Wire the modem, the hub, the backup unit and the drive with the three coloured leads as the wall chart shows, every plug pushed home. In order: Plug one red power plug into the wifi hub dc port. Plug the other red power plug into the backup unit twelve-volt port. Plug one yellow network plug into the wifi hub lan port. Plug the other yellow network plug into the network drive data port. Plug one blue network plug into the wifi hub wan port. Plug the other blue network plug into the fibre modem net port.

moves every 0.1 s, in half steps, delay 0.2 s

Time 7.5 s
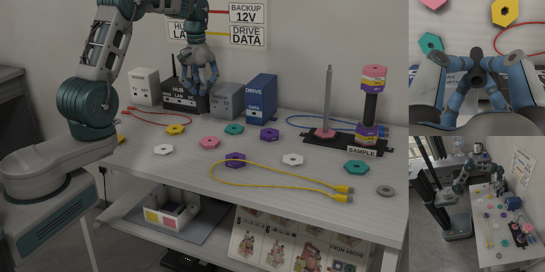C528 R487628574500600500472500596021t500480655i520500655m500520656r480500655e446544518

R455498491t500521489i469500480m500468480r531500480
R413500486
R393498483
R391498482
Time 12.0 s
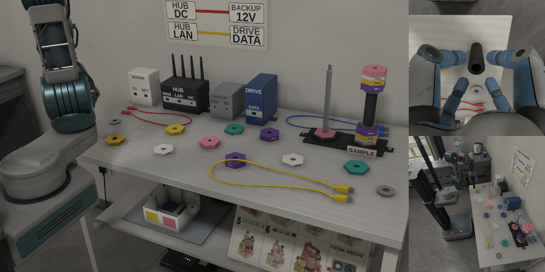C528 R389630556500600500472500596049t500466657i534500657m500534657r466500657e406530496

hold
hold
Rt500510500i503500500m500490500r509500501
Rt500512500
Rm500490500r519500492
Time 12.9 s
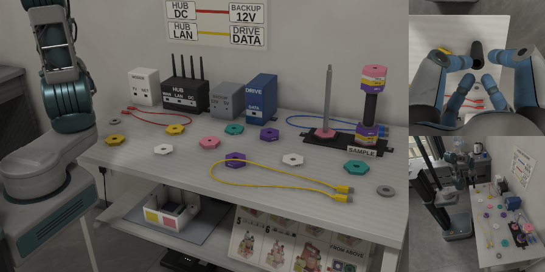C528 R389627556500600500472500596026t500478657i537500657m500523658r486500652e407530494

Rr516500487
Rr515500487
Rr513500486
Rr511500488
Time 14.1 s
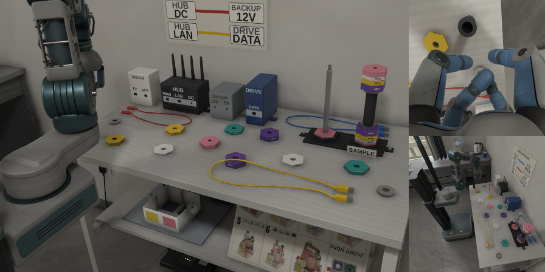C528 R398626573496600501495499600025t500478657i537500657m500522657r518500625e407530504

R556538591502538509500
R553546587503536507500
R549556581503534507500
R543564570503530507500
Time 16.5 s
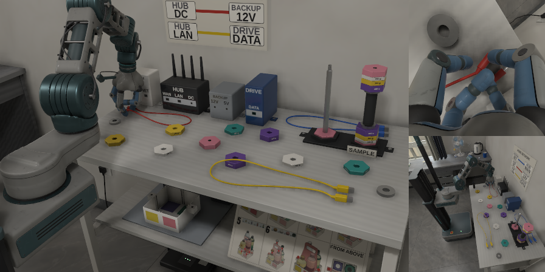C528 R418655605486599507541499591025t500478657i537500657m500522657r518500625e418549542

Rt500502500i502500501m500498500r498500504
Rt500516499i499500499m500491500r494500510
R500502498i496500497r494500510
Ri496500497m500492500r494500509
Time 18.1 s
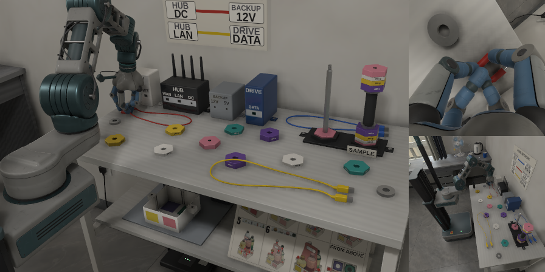C528 R418655605486599507541499591000t500493656i538500659m500509659r510500640e418549542

Rt500488498i497500499r506500492
R498502500t500485501i494500498m500509500r504500493
R500502500t500488503m500509500r503500493
Rt500492504i494500498m500511502r502500494
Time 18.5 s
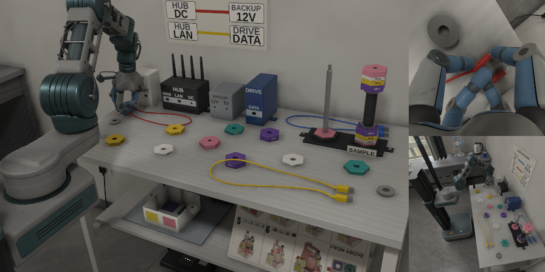C528 R418655604486599507541500591018t500477655i541500659m500514658r516500631e418549542

Rt500499502i494500498m500513504r501500496
Ri494500498
Rt500501501i499500499m500503503
Ri502500501m500496502
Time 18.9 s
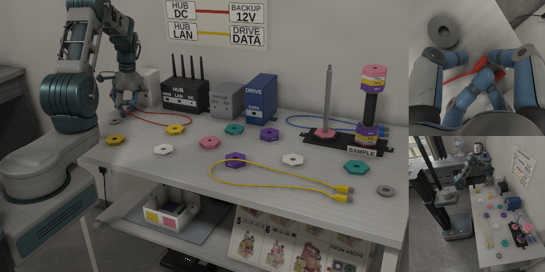C528 R418655604486599507541500591033t500469659i535500657m500521659r518500626e418549542

Rt500501500i503500501m500491500
Rm500491500
Rt500500499m500492499
R500498498m500496499
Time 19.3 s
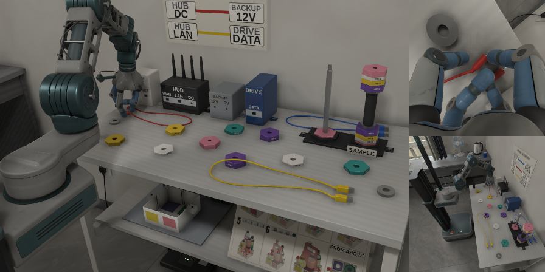C528 R418655605487599507541499591027t500470659i536500657m500516660r518500625e418549542

R500488498m500502499
R505478503m500508500
R509472504t500504500
R509476504t500506499m500508500
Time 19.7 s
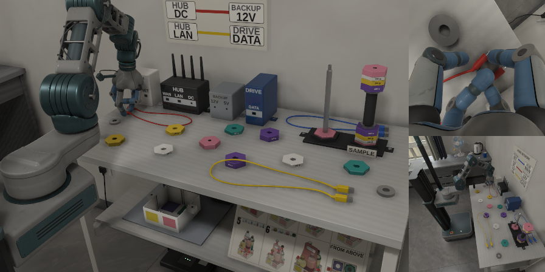C528 R418653605486599507541499591024t500470659i536500657m500513659r518500625e418549542

Rt500506499m500505499
Rt500504499m500503498
Rm500501498
Rt500502500
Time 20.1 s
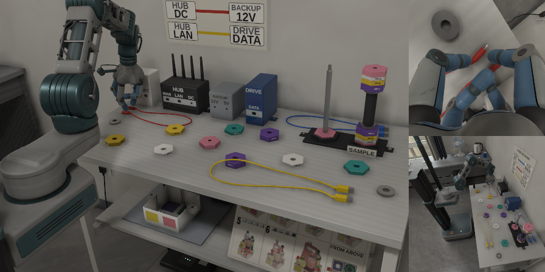C528 R420649605486599507541500591027t500475658i536500657m500521659r518500625e418548540

R500504498500498500500
R501510494500496500500t500501500
R500514490498496500500
R500514490498496500500
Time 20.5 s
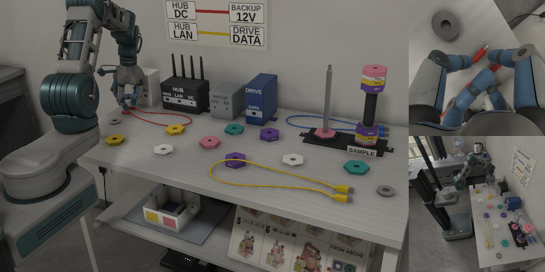C528 R420650605486599506540500592025t500478658i536500657m500522658r518500625e418548541

R499510494
R501506496
hold
hold
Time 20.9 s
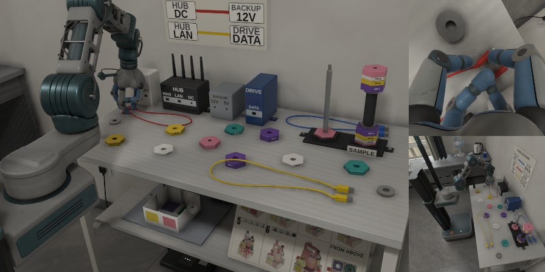C528 R420653603486599505538500593025t500478658i536500657m500522658r518500625e419548541

hold
R500504500
R498508501
R496510501
R495508503
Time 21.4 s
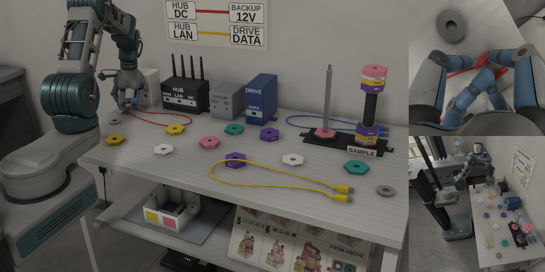C528 R420653603486599505538500593025t500478658i536500657m500522658r518500625e419549541

R493504503
R493504503i501500500
Ri502500501
Ri503500501
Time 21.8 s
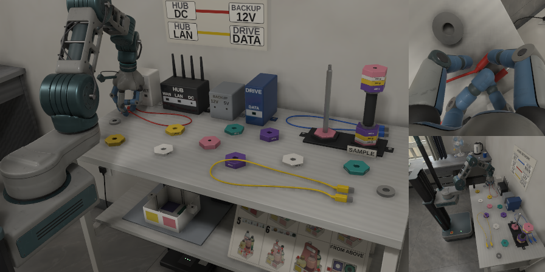C528 R418655604486599505538500593025t500478658i536500657m500522658r518500625e418549542

R500500500i503500502
Ri503500501
hold
Ri500500499
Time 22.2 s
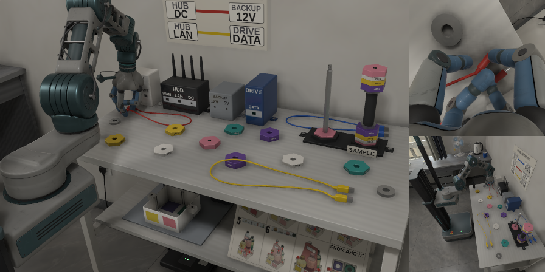C528 R418655604486599505538500593025t500478658i538500658m500522658r518500625e418549542

Ri498500499
hold
R498500501
hold
R498500501i499500500
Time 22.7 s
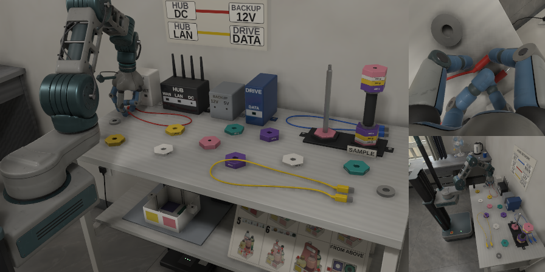C528 R418655604486599505538500593025t500478658i538500658m500522658r518500625e418549542

hold
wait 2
R498500501
hold
hold
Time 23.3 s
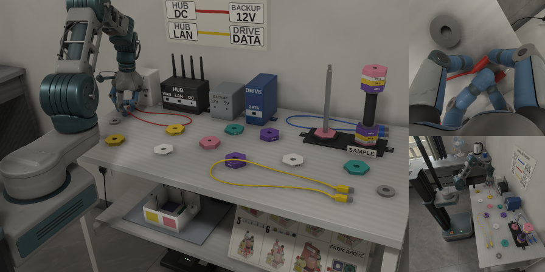C528 R418655604486599505538500593025t500478658i537500658m500522658r518500625e418550542

hold
R498500500
R496500501
hold
hold
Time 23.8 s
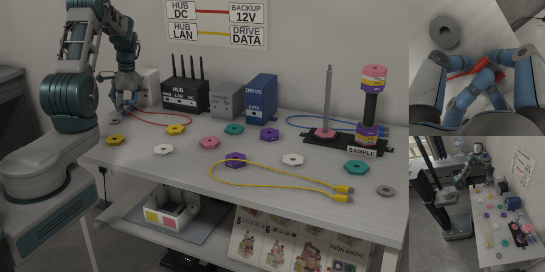C528 R417655604486599505538500593025t500478658i537500658m500522658r518500625e417550543

hold
R505492497500502500500
R512486495500504500500
R514488491502506500500
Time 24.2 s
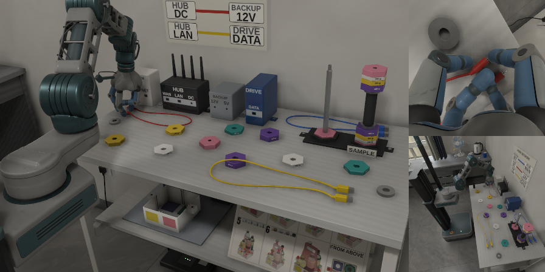C528 R417655604486599505538500593025t500478658i537500658m500522658r518500625e417550543

R514494491500508500500
R510498494
hold
hold
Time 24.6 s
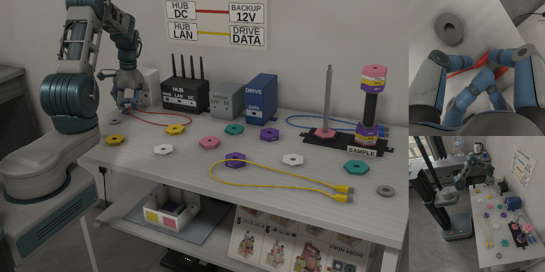C528 R420653603487599506542500591025t500478658i537500658m500522658r518500625e418548540

hold
R498504500
R498508500
R496510501
R496508501
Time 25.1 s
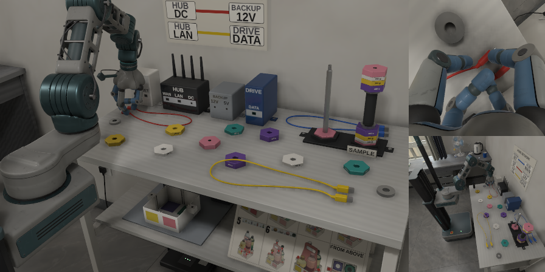C528 R420653603487599506542500591025t500478658i537500658m500522658r518500625e418548540

R495504503
R495504503
R496504501i501500500
Ri502500501
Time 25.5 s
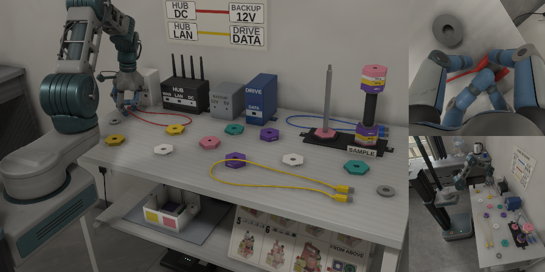C528 R419655603487599506542500591025t500478658i536500657m500522658r518500625e418549541

Ri503500501
Ri504500501
Ri504500501
hold
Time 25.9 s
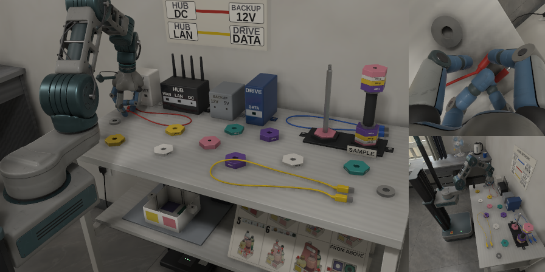C528 R418655603487599506542500591025t500478658i537500657m500522658r518500625e418549541

Rt500516498i500500501m500491500r493500511
Ri497500500r493500510
Ri494500499m500490499r493500510
Rm500489497r495500508
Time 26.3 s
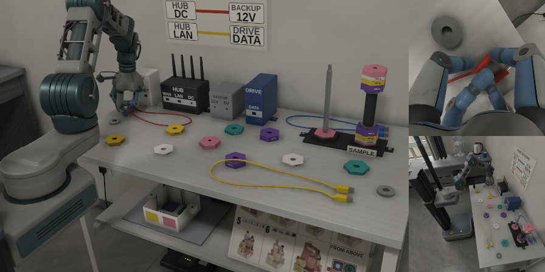C528 R418655603487599506542500591015t500485657i539500658m500519658r516500630e418549541

Rt500503499i494500498m500488496r496500507
Rt500504498m500486494r496500506
Rt500506497i495500497m500485493r497500504
R500502500t500507496m500484491r498500503
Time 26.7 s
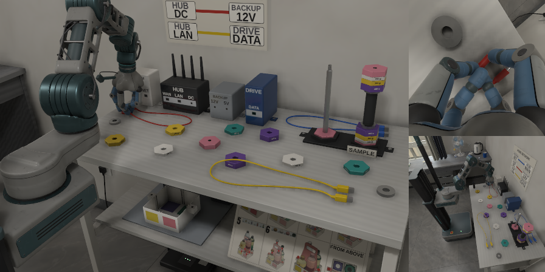C528 R418655603487599506542500591000t500492657i537500658m500510657r510500640e418549541

Rt500507496i498500499m500484490
Rt500507496i502500501m500487491
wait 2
R502498499
R505494497t500501500i506500503m500499499
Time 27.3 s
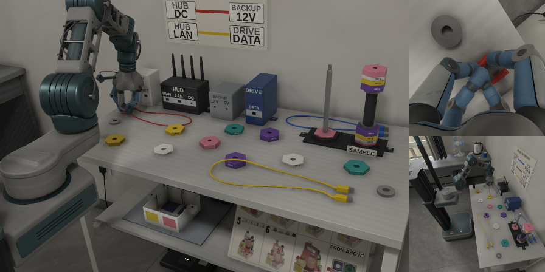C528 R418655603487599506542500591000t500493656i533500656m500506655r511500640e418549541

R507488497i508500503m500498498
R507486497i504500502m500499499
R502490499t500501499i500500499
Ri498500499
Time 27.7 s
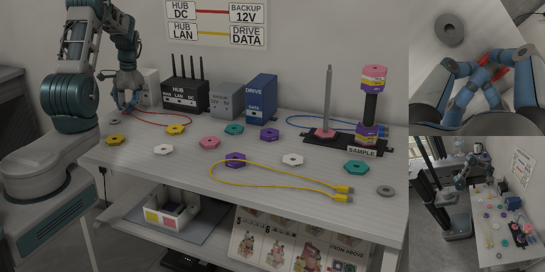C528 R419653603487599506542500591000t500493657i539500658m500508656r510500640e418548541

R500500500i498500499m500497499
Ri499500500
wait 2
Rt500486501m500508500r506500492
hold
Rm500509500r506500492
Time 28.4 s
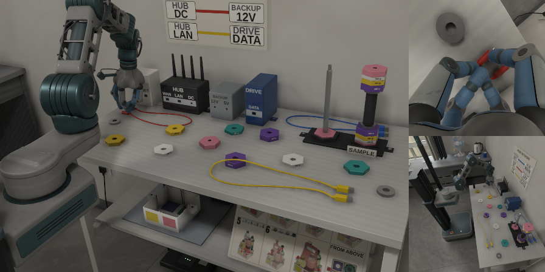C528 R420652603487599506542500591000t500492657i537500658m500508656r510500641e418548540

Rm500510501r504500492
Rr503500493
Rm500505501r502500493
Rm500502501
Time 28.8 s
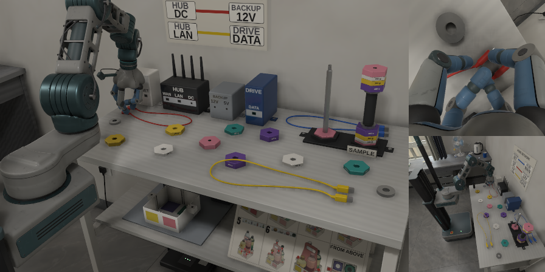C528 R420652603487599506542500591020t500478658i537500658m500517656r516500632e418548540

Rr501500497
hold
hold
R505502497502500500500
R509504496501500502500
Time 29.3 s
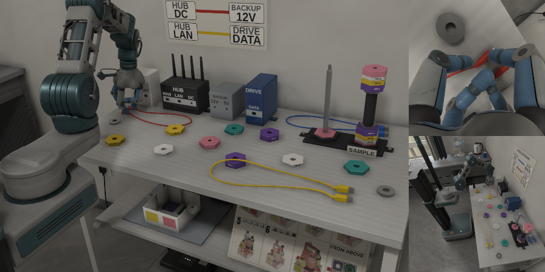C528 R420652603487599506542500591025t500478658i537500658m500522658r518500625e418548540

R512504495501498502500
R509502496501498502500
R505500497501500502500
hold
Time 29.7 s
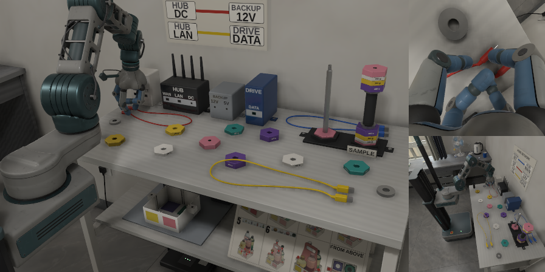C528 R422653602485599507541500591025t500478658i537500658m500522658r518500625e420548539

hold
hold
R500506498
R500512498
R498510501
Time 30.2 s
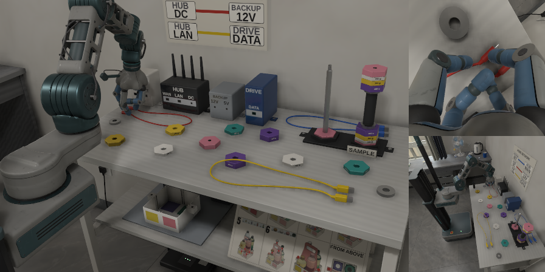C528 R422653602485599508542500591025t500478658i537500658m500522658r518500625e421547539

R495506503
R495508503
R493508503
R495508503i504500502
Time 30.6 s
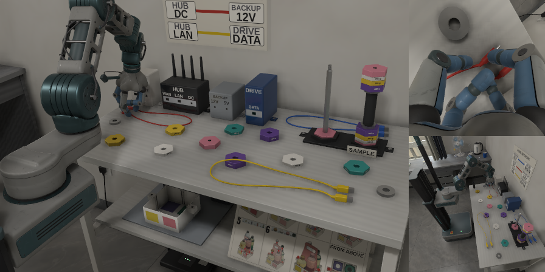C528 R422654602484598508542500591025t500478658i536500657m500522658r518500625e421548540

Ri507500503
hold
R496508501i509500504
Ri511500504
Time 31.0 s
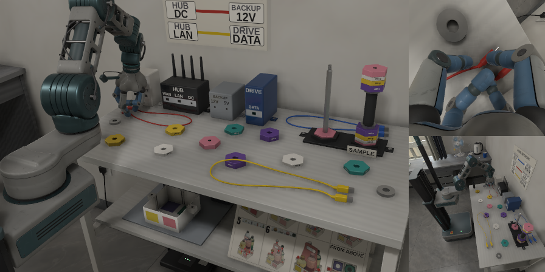C528 R421655602484598508542499591025t500478658i534500656m500522658r518500625e421548540

R495508503i512500504
R493508503i513500503
R493510503
Ri503500500
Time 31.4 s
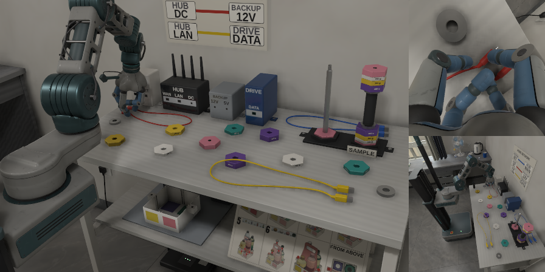C528 R421654602484598508542499591025t500478658i537500658m500522658r518500625e421548540

R500502500i493500498
Ri489500497
hold
hold
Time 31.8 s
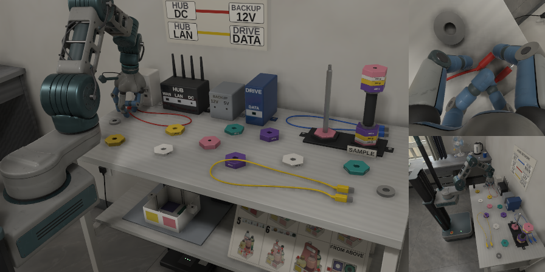C528 R420655602484598508542500591025t500478658i546500660m500522658r518500625e420549541

hold
hold
hold
hold
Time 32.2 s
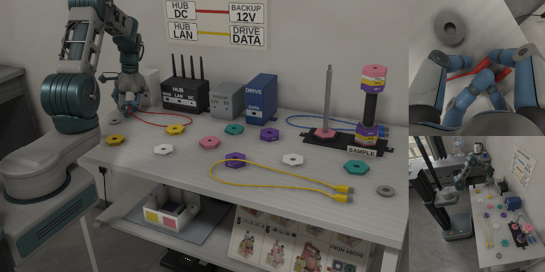C528 R420655602485599507542500591025t500478658i537500657m500522658r518500625e420549541

R500494500
R500484502
R501478504
R501478504
hold
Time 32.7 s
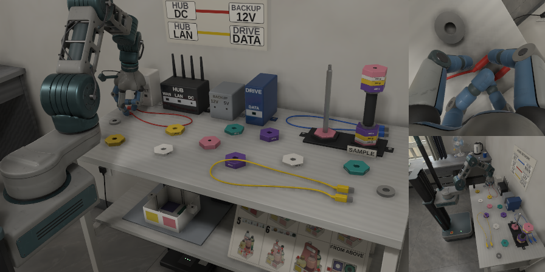C528 R420653603485599508542500591025t500478658i537500657m500522658r518500625e419548540

hold
R500500500
hold
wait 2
R502500500
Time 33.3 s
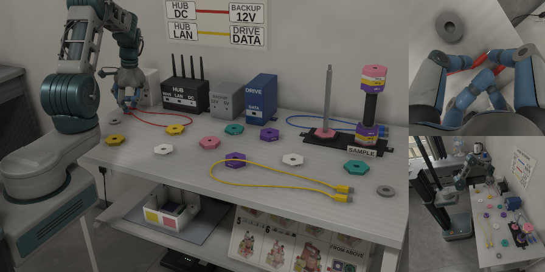C528 R420651603485599507542500591025t500478658i537500657m500522658r518500625e419547539

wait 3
R503504497500504500500
R506508493500508500500
R508508494498508500500
R508508494498508500500
hold
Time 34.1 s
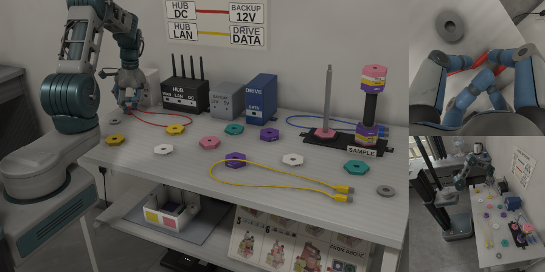C528 R421652603485599508544500590025t500478658i537500657m500522658r518500625e420547539

R500502498
hold
hold
hold
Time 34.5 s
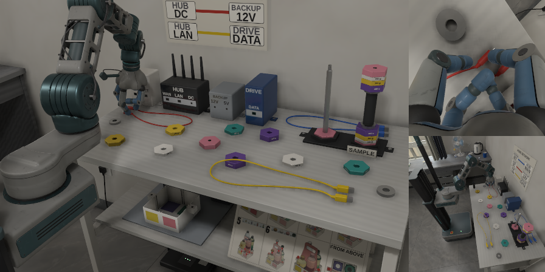C528 R422653602485599508548500588025t500478658i537500657m500522658r518500625e420547539

R500506500
R500510500
R498510501
R495506503
R495504503
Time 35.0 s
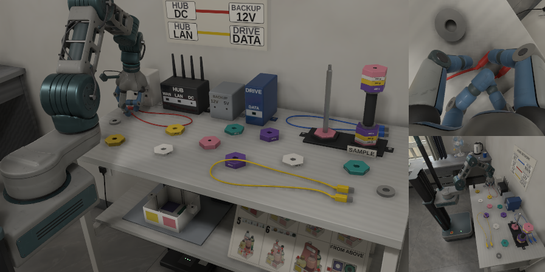C528 R422654602485599507548501588025t500478658i537500657m500522658r518500625e420548540

R493504503
R495504503
hold
hold
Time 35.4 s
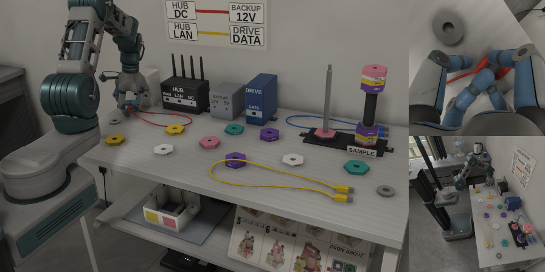C528 R420655602485599508548500588025t500478658i535500656m500522658r518500625e420548540

hold
hold
Rt500508500m500492500
Rt500513500
Rm500492500
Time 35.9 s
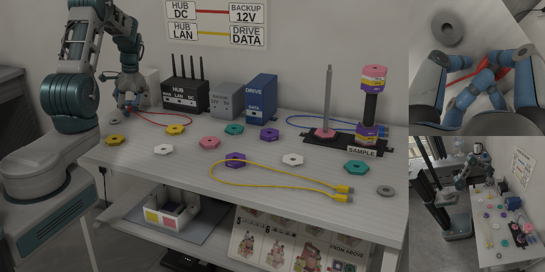C528 R420655603485599508548500588025t500478658i535500656m500522658r518500625e419548541

Rm500492500
R500502500500500498500
Rt500502499m500494500
Rt500503498m500492498
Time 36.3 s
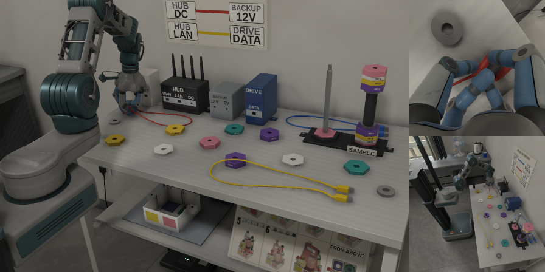C528 R420655603485599508548500588005t500490658i535500656m500514658r518500625e419548541

Rt500504497m500490496
Rm500489494
Rt500505497m500489493
Rt500506497m500490494
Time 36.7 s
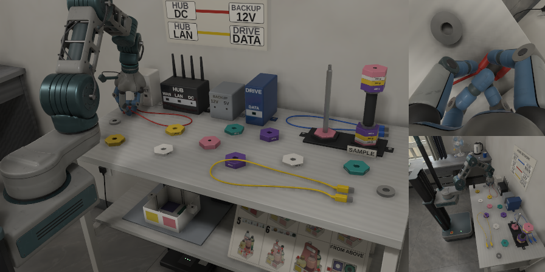C528 R420655603486599508548500588003t500490658i535500657m500511659r518500625e419548541

hold
Rt500501500m500499499r498500504
Rt500507497m500493494r493500510
Rt500511495m500491494r493500510
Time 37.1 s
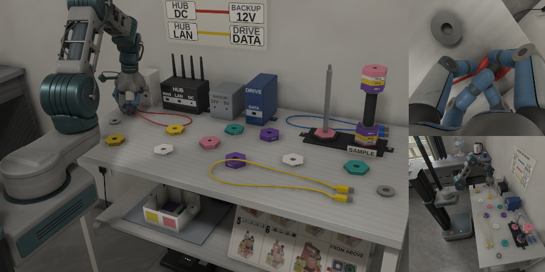C528 R420655603486599508547500588002t500490657i535500656m500510658r518500625e419548541

Rt500515493m500488492r494500509
Rt500516492m500482489r496500507
Rt500516491r496500506
Rt500515490r496500506
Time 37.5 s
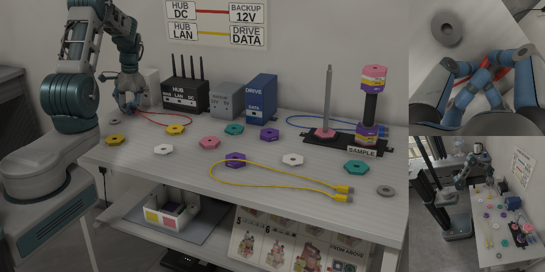C528 R420655603486599508547500588001t500493657i535500656m500512658r512500635e419548541

hold
hold
hold
Rt500497501i514500500m500493497
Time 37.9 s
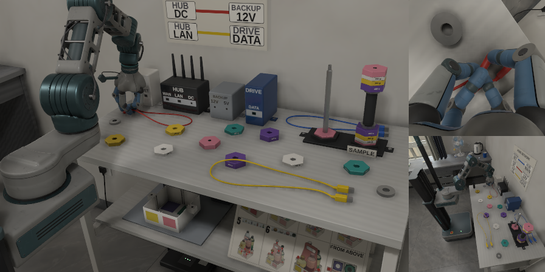C528 R420655603486599508547500588000t500495656i536500657m500512657r510500639e419548541

Rt500495502i521500503m500489496r496500505
Rt500493502i521500502m500486494
Ri521500500m500485492r492500508
Rt500499500i521500499m500484490r489500510
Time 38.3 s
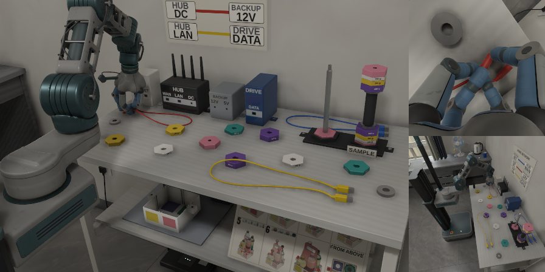C528 R420655603486599508548500588000t500493656i546500657m500509657r511500639e419548541

Rt500503499i521500498m500488491r485500512
Rt500505499i521500497m500490493r483500513
Rt500506498i521500495m500493494
Rt500509497i521500494m500494495
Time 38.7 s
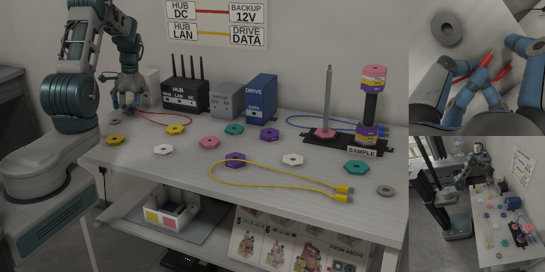C528 R420655603486599508548500588000t500489657i571500658m500505655r512500639e419548541

Rt500512494i520500492m500496495
Rt500514493i516500493m500495495
hold
R500498500t500501498i508500497m500496499r493500507
